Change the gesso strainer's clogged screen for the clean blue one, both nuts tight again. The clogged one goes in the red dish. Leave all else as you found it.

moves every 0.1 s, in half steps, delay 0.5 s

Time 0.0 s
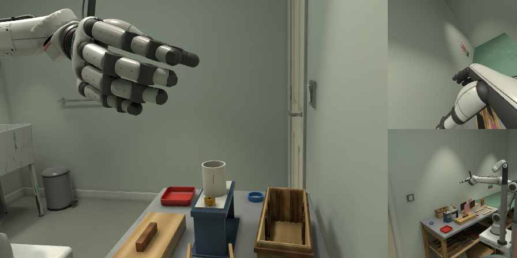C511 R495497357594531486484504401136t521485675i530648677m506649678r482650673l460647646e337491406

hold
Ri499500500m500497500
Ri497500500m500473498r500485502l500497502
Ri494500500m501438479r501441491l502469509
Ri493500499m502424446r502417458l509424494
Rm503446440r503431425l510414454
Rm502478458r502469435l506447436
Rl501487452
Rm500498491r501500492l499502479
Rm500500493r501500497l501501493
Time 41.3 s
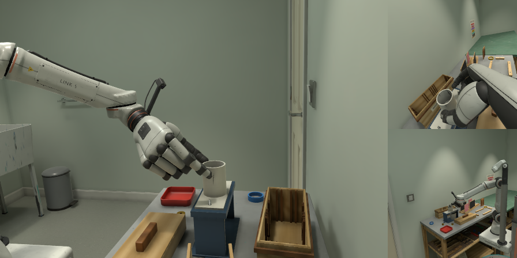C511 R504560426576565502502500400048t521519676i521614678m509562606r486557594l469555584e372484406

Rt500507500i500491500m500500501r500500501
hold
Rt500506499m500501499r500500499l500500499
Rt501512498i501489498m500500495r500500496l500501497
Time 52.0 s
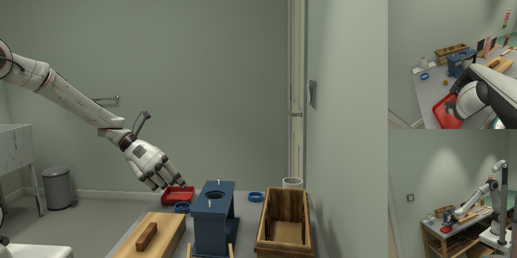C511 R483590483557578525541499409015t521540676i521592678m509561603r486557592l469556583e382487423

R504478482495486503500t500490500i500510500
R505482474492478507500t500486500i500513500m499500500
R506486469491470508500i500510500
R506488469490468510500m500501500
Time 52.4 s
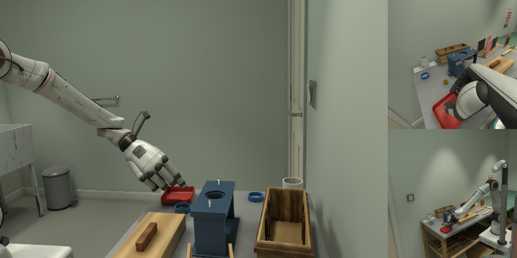C511 R483589483557578525542499409017t521540676i521594678m509562605r486557594l470555585e381487422

R505490471488468508500m501500500
R504494472488468508500
R504498475490468510500
R505502478490468510500
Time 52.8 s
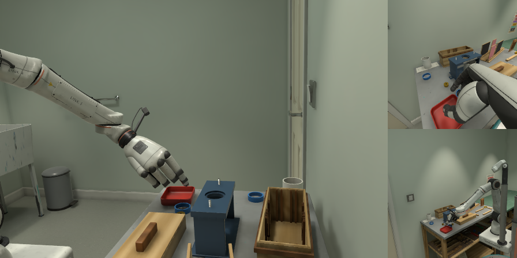C511 R484586479550582529553497415034t521528676i522605678m508562606r486557594l470555585e377485414

R504506475488468508500
R504508475488468508500
R505514474490468510500
R508520471490468510500
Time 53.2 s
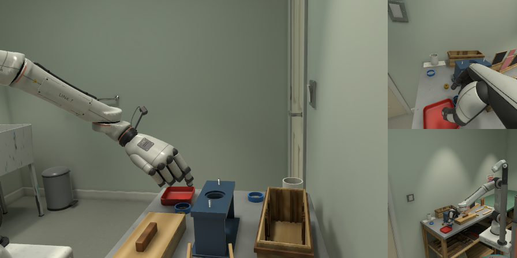C511 R484585474536587532572495431039t521524676i522608678m509562606r486557594l470555585e371484405

R510526472491470508500
R510526475492476507500
R507524485495486503500
R502518494497494500500
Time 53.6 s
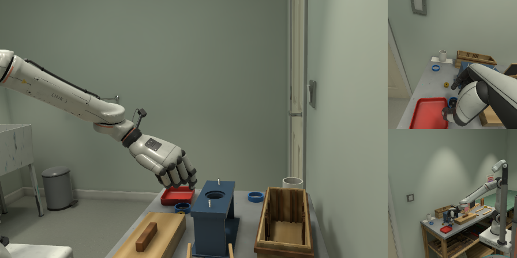C511 R484587469521592532588497452039t521524676i522608678m509562606r486557594l470555585e368484403

R500510497498498499500
hold
hold
hold
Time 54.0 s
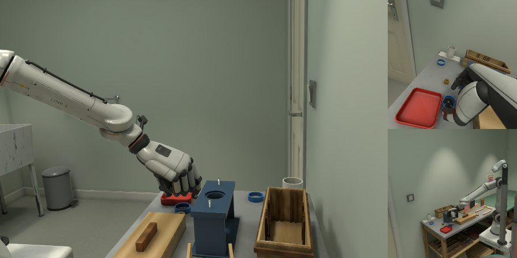C511 R486593464508595529596500471039t521524676i522608678m509562606r486557594l470555585e370484404

hold
R498500499
R494502501
R493506502
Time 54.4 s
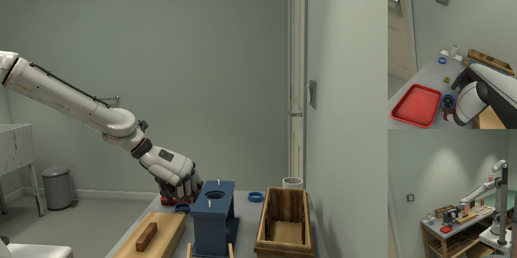C511 R486595464508596528596500473039t521524676i522608678m509562606r486557594l470555585e370484405

R496508499
R498510499
R498510499
R498510499
R498510499
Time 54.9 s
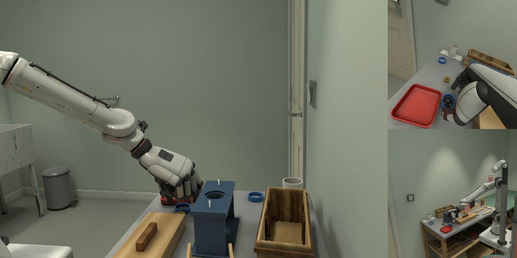C511 R485596464508596528596500473039t521524676i522608678m509562606r486557594l470555585e370484405

R498510499
R498510499
R501508498
R501508498
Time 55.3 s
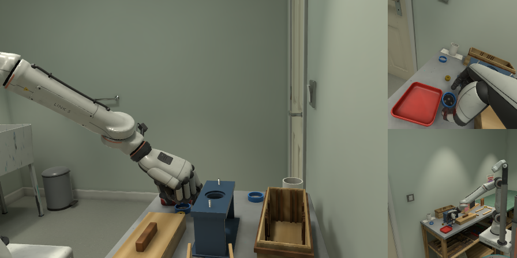C511 R485598464508596528596500473039t521524676i522608678m509562606r486557594l470555585e372484405

R498506499t500504500i499497500
Rt500510500i499491500
R500498497t500512500i500489500
Rt500512500i500488500
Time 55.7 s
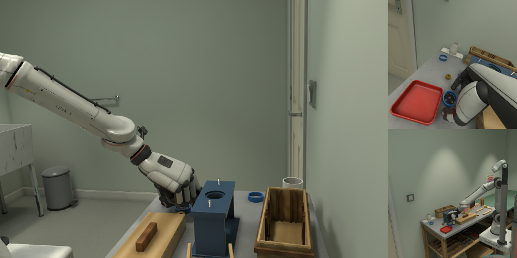C511 R485600464508596528596500473039t521524676i522608678m509562606r486557594l470555585e373484406

Rt500499500i500499500
Rt500501499i500497499m500500498r500500498l500501498
R498500499t500502499i501497499m500500496r500500496l501501497
Rt500505499i501495499m500499495r500500496l501501496
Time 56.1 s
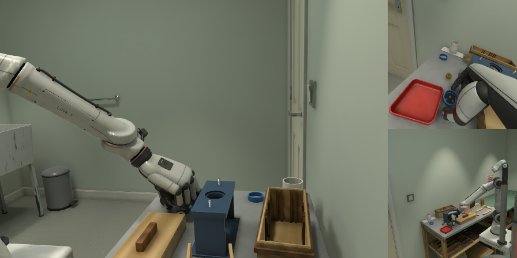C511 R485601464508596528596500473032t522529676i521603678m509562605r486557594l470555585e373484406

Rt501508499i501493499m500500495r500500496l501501496
Rt501509499i501492499m500500495r500500496l500501496
Rm500500496r500501496l500501497
Rt500508499m500500496r500501496l500501497
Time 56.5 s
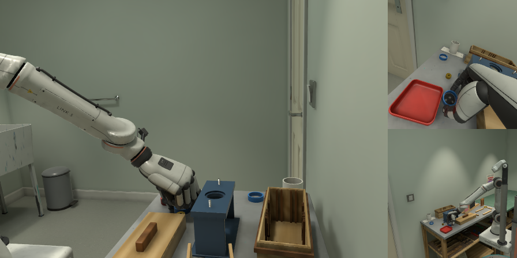C511 R485601464508596528596500472028t522531676i521599678m509562604r486557593l470556584e373484406

Rm500500496r500501496l500501497
Rm500500496r500501496l500501497
Rm500501496r500501496l500501497
hold
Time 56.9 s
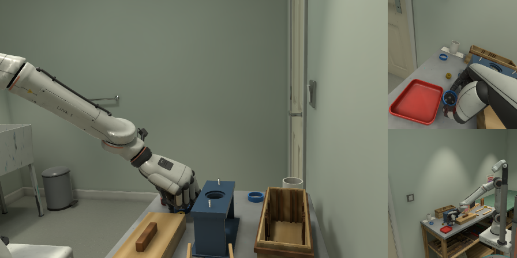C511 R485601464508596528596500472026t522532676i522599678m509562598r486557587l470557579e373484406

Rm500502498r499502498l500501498
R501500498
hold
hold
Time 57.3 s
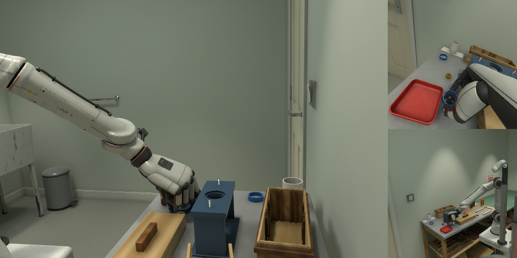C511 R485601464508596528596500472026t522533676i522599678m509561593r486559582l469558575e373484406

R500494497
R500488497
R500478500
R498470499
R492452501500502500500t502508499i500492498m500500499r500501499
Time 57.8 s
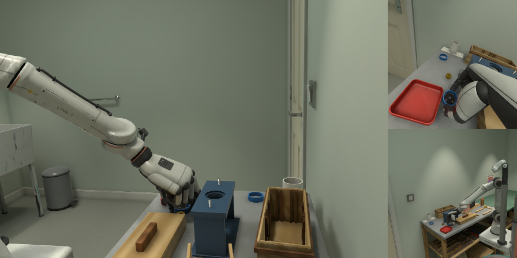C511 R485601464508596528596500473027t521532676i522599678m509564590r486560580l469560572e373484406

R485434503500504500500
R469436511499510502500
R455450518499518502500
R456474526498524503500
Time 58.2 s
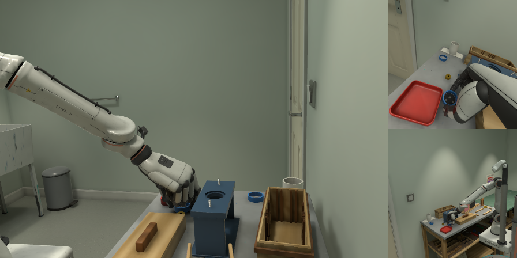C511 R485598464508596528596500472027t521533676i522599678m509564590r485560580l469560572e371484405

R467496532499530504500
R489512537498536503500
R510520539498536503500
R522526543498536503500
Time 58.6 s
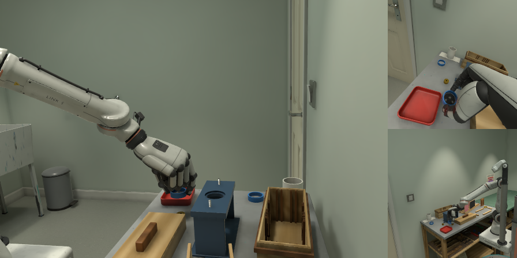C511 R481586466510596527594500467027t522532677i521599678m509564589r486561579l469560572e364485400

R525526543498538503500
R521524545498536503500
R512522543499532502500
R502520532500522500500
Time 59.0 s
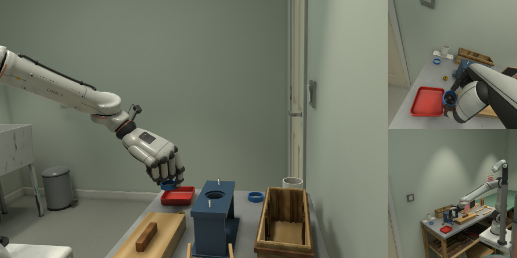C511 R476585473515596523584500445027t522532677i521599678m509564589r486561579l469560572e372484406

R498516519500512500500
R498508506t499508499
hold
R500498497
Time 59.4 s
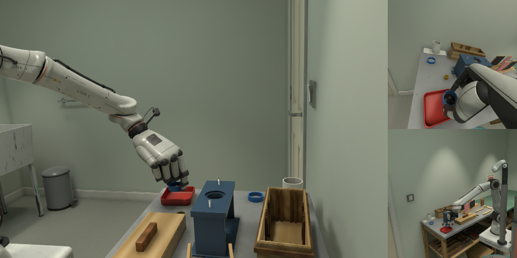C511 R481591482519597516565500424027t522532677i521599678m509564589r486561579l469560572e385488423

hold
hold
R498514499
R497530500
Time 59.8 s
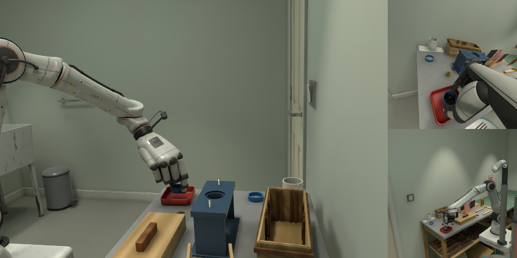C511 R481594486520597514559500419027t522532677i521598678m509564589r486561579l469560572e387489427

R496530502
R497518500t501506499i501495499
Rt500502500i500498500
Rt500499500i500501500
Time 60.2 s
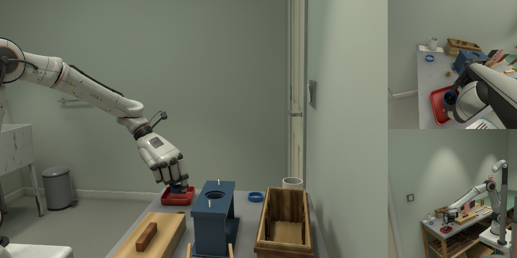C511 R481595486520597515559500419027t521532677i521598678m509564589r486561579l469560572e388489427

R498498499t500499500i500501500
Rt500498500i500502500
Rt500498500i500502500
Rt500497500i500503500
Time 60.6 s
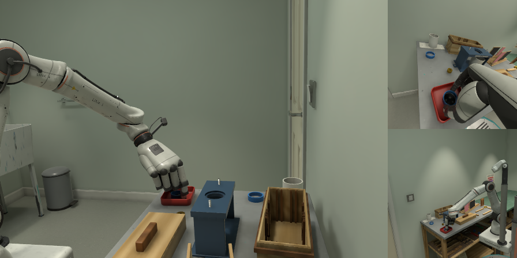C511 R481600486520597514559500419028t521532677i521599678m509564589r486561579l469560572e389490429

Rt500498500m500499506r500498505l501497503
R500496497m500499508l500498504
R500484497t501500500m500499508r500496506l501497508
R500472497t501499500i501502500m499500509r500498508l501499504
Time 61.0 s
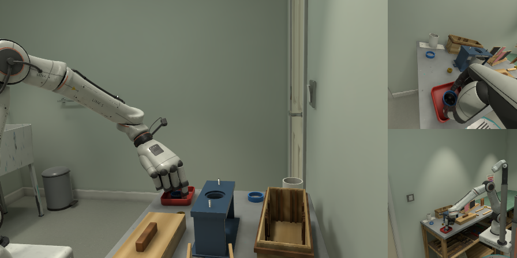C511 R481600486520597515559500419031t521530677i521601678m509564589r486561579l469560572e389490429

R503460500t501497500i501504500m499500508l502497505
R513458500500502500500i500504500m500500503r500501505l501499504
R537464501504504495500m500500503r500500503l501500502
R563476501506506489500t500499500r500500503l500500502
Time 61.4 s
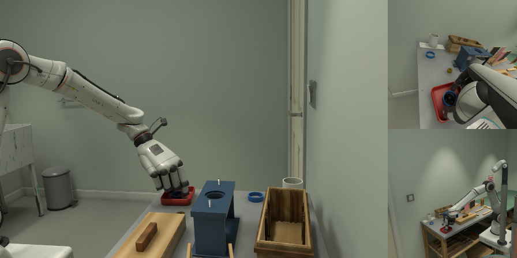C511 R481599486520597514559500419033t521528677i521604678m509562597r486558585l469557577e389490428

R582490499508508486500l500500502
R592502494511510480500
R592512486513510477500
R591518478515512474500
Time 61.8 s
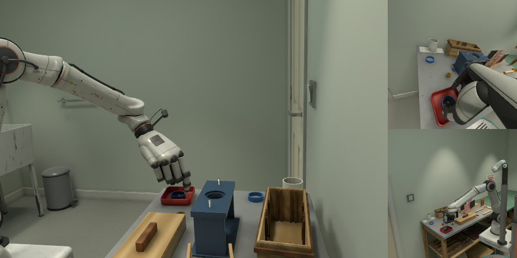C511 R485590486521596515558500418038t522526677i521608678m509562603r486557592l470555583e388489427

R589520471515514471500
R589520471515514471500
R592514474515512474500
R593506476513510477500
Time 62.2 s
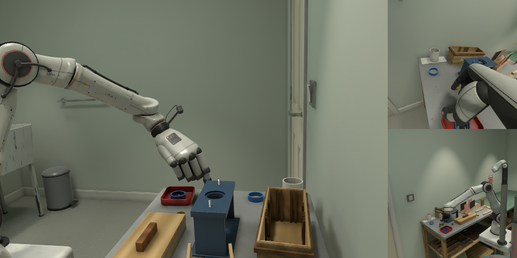C511 R505590486534592520552499415038t522525677i521608678m509562605r486557594l469555584e396492431

R583500482509510482500
R572502486507508485500
R546508493506504489500
R522512497
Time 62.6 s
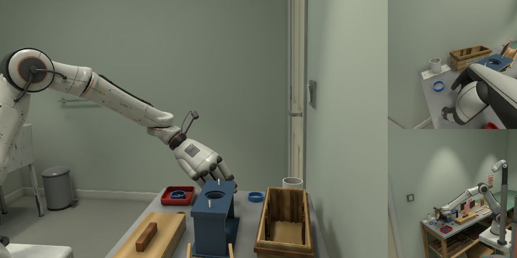C511 R526594480553581525544500410039t522525677i521608678m509562605r486557594l469555584e404496433

R506508499
hold
hold
hold
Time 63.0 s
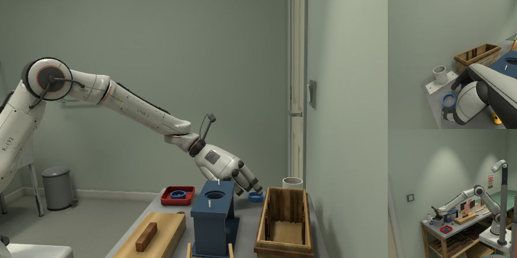C511 R542595477562574527539501408039t522525677i521608678m509562605r486557594l469555584e413502435

hold
hold
hold
R496496499
hold
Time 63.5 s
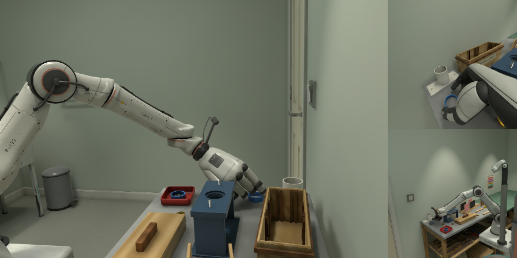C511 R543596477562573527539501408039t522525677i521608678m509562605r486557594l469555584e414503436

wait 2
R498500499
R497502500498502499500
R497504500
R497506500
R498508499
R498510499
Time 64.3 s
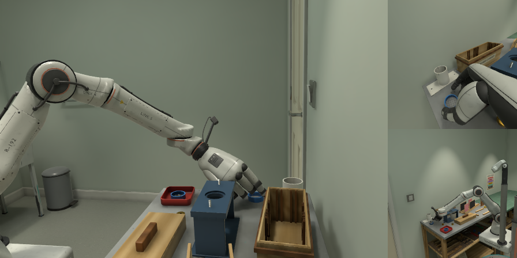C511 R543596477562573527539501408039t522525677i521608678m509562605r486557594l469555584e413502436

R497510498
R497508498
R498508499
R498508499
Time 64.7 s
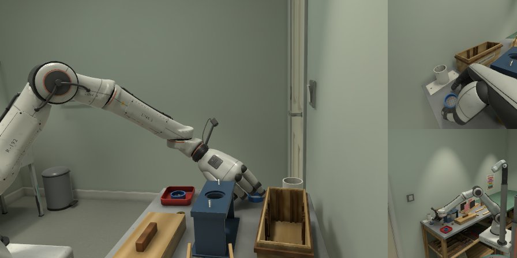C511 R543598478563573526538500408039t522525677i521608678m509562605r486557594l469555584e414503437

R498508499
R497508498
R497506498t500507500i500494500
R498498499t499512500i500489500
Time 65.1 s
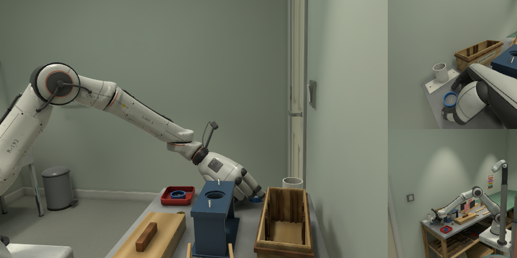C511 R543600478563573526538500408039t522525677i521608678m509562605r486557594l469555584e415504438

Rt499513500i500488500
Rt499501500i500497500
Rt499502499i500497499m500500498r500500498l501501498
Rm500500496r500500496l501501497
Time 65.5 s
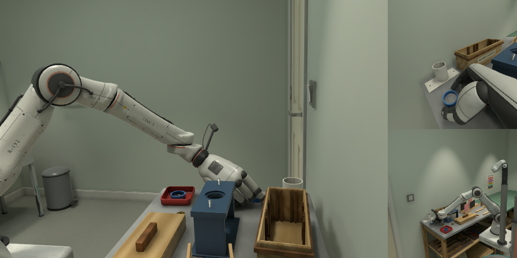C511 R543601478563573526538500408038t523526677i521608678m509562605r486557594l469555584e415505438

R498498499t499506499i500495499m500500495r500500496l501501496
Rt499508499i500493499m500500495r500500496l500501497
Rt500510499i501492499m500500496r500500496l501501497
Rm500500496r500500496l501501497
Rm500500496r500501496l501501497
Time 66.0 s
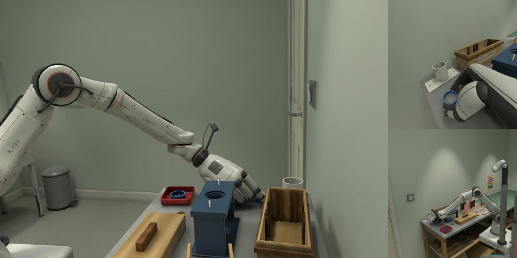C511 R543601478563573526538500408027t522533677i521600678m509562603r486557592l470556583e415505438

Ri501491498m500500496r500501496l500501497
Rm500500496r500501496l500501497
Rm500500496r499501496l500501497
R497494498
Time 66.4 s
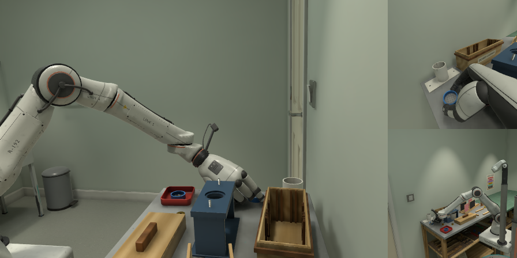C511 R543601478563573526538500408025t522534677i521600678m509562597r486557587l470557578e415505438

R497484498i501492499m500501497r499502498l500501498
R495468496
R482444488500504500500
R466424478502508501500t500508498m500501500r500502499
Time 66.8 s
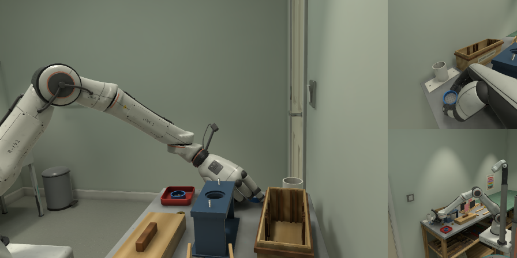C511 R543601478563573526538500408025t522534677i521600678m509562592r486558582l470558574e415505438

R455410470500512503500
R451410462499514504500
R449410452499518504500
R452416444499522504500
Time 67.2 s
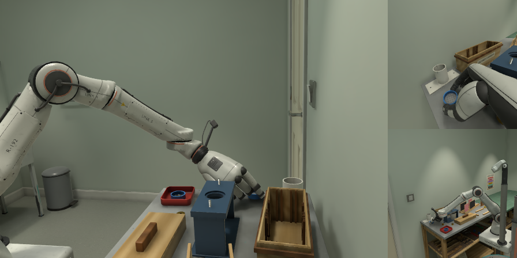C511 R541595476563573525537500407026t522534677i521600678m509563589r486560580l469559572e412502436

R457426432499528504500
R461440421498532506500
R467460410499536507500
R468480406499538507500
